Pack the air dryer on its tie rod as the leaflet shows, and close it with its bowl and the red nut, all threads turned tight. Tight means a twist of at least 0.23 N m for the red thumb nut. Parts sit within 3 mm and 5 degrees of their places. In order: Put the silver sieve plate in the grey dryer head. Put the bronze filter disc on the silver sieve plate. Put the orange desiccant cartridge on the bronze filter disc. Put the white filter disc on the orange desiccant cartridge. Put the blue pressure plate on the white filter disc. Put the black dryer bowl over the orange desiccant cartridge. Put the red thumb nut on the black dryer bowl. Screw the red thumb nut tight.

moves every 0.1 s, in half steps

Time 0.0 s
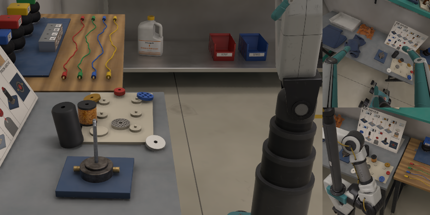C526 R539542454433573487498515599175t500404700i583548700m417548700e554478545

R502498501
R496506507503498499500t500506500i495497500m505497500
R487520516504496496500t500512500i490494500m510494500
R470540532509490491500t500512500i490494500m510494500
R455560549513486487500t500511500i491495500m509495500
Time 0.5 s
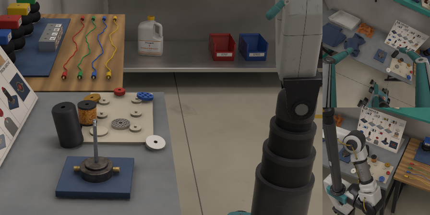C526 R538545456435575488496513599156t500415700i573542700m427542700e551479547

R441578564518482482500t500511500i490495500m510495500
R433588574521480481500t500511500i491495500m509495500
R430594577522478480500t500511500i491495500m509495500
R429596578522476480500t500511500i491494500m509494500
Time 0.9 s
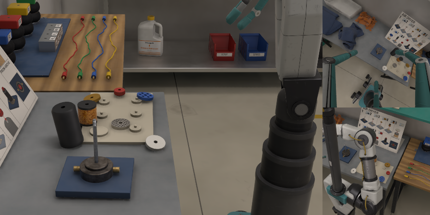C526 R528558466443581489487504599130t500430700i562536700m438536700e536483555

R429596578521474477500t500511500i491494500m509494500
R428596580521474477500t500511500i490494500m510494500
R428596580521474477500t500511500i490495500m510495500
R428598580518474478500t500511500i490495500m510495500
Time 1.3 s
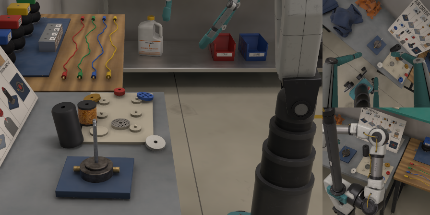C526 R518573478454588491473496596100t500444700i550529700m450529700e520492567

R429598578518474478500t500512500i490494500m510494500
R427598577515474479500t500512500i490494500m510494500
R427598577516474477500t500512500i490494500m510494500
R428600576514472478500t500505500i496497500m504497500e437588585
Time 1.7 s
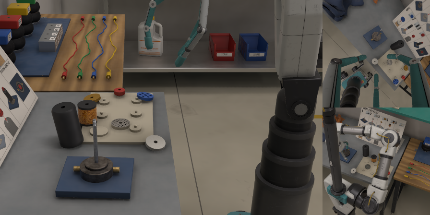C526 R507588490466594493460492591071t500460700i537521700m463521700e507504579

R428600576514472478500t500503500i495497500m505497500e444590584
R431602575514472478500t500504499i496498499m504498499e451590583
R431602575512472477500t500510498i488494498m512493498e459592578
R432604573511474479500t500502500i497499500m503499500e463596578
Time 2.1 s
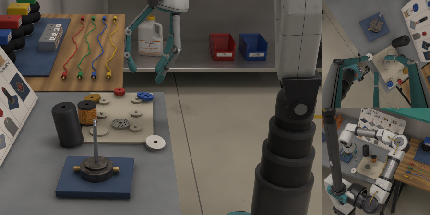C526 R497604502479598496446492584055t500467699i530517699m470517699e499518592

R430604572509474478500t500497501i502501501m498501501e469596574
R432606573508474479500m495503501e475598568
R434602569508474479500e481590560
R437598567505474480500t500499500e486584554
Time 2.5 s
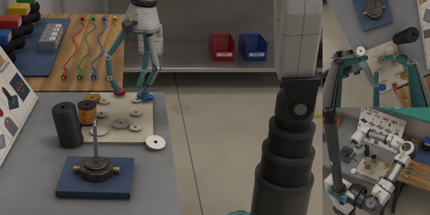C526 R487620514491600498434495575059t500464700i531518700m469518700e495532602

R447586556506478483500
R458566544505482487500
R475542528
R487522513
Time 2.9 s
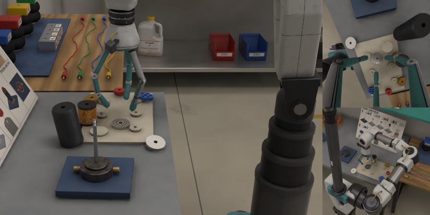C526 R480632522499600500426499568060t500464700i532518700m468518700e494541608

hold
hold
R501500498500500500500
hold
hold
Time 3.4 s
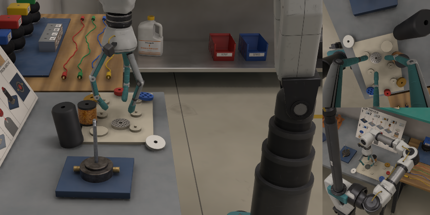C526 R479633522500600500426500567060t500464700i532518700m468518700e494542608

R502498496500498500500
R502500496500494500500
R502500496500490500500
R503502499500488500500
